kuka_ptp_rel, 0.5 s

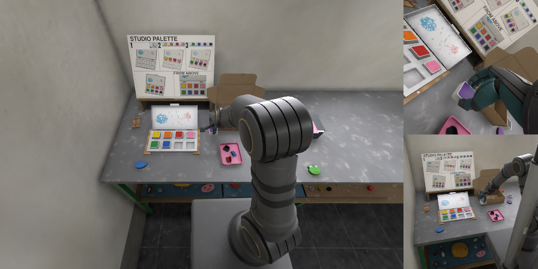R joints -26 19 -15 122 20 3 -12, 493 92 117, -1 0 -100, 100 10 -1, 33, tips 13 16 104, 18 62 105, 4 62 106. Torso joints 589. Base. Head -1 54. Camera 13 157 732, 59 -2 -81, -2 -100 0

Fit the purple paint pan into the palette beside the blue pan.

PTP_REL {A1 -35.86, A2 16.99, A3 -21.60, A4 -8.22, A5 -1.56, A6 3.87, A7 30.03}
GRIP(18.7)
